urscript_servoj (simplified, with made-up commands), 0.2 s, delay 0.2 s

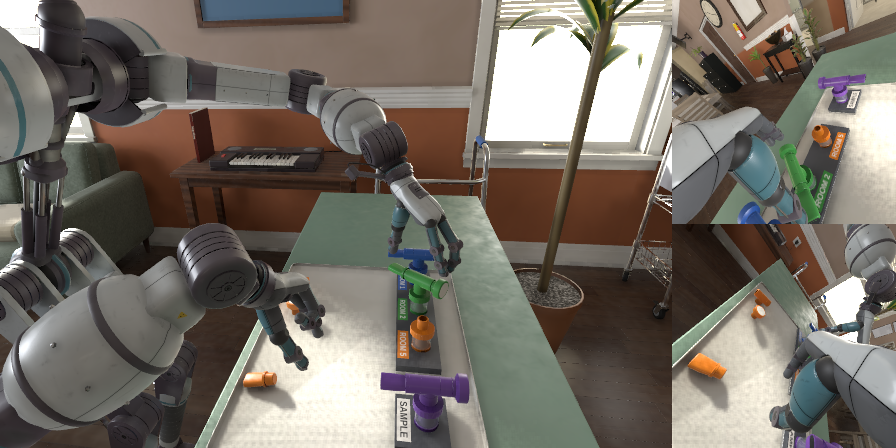R joints 28 38 -9 126 60 -77 -54, 571 -209 125, 38 -6 -92, 16 99 0, 34, tips 21 20 153, 22 95 155, 9 55 92. L joints 100 41 -92 100 60 -47 31, 763 38 162, 3 -2 -100, -78 62 -3, 116, tips 21 10 153, 30 -126 155, 6 -126 154. Torso joints 485. Base. Camera 702 -713 592, -14 89 -43, 99 14 -3
right: servoj([0.4899, 0.6713, -0.1616, 2.2018, 1.0451, -1.3463, -0.9506])
right: rq_move(182)
right: set_thumb([0.021, 0.020, 0.153])
right: set_index([0.022, 0.095, 0.155])
right: set_middle([0.009, 0.055, 0.092])
left: servoj([1.7490, 0.7073, -1.6053, 1.7513, 1.0482, -0.8168, 0.5392])
left: rq_move(6)
left: set_thumb([0.021, 0.010, 0.153])
left: set_index([0.030, -0.126, 0.155])
left: set_middle([0.006, -0.126, 0.154])
set_torso([0.485])
set_base([0.000, 0.000, 0.0000])

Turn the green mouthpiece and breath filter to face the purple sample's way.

right: servoj([0.1443, 0.9057, -0.1708, 2.4074, 0.9478, -0.9022, -1.0606])
right: set_index([0.022, 0.095, 0.154])
left: servoj([1.7462, 0.7059, -1.6072, 1.7465, 1.0496, -0.8141, 0.5349])
left: rq_move(5)
left: set_middle([0.006, -0.127, 0.154])
set_base([0.000, 0.000, 0.0001])
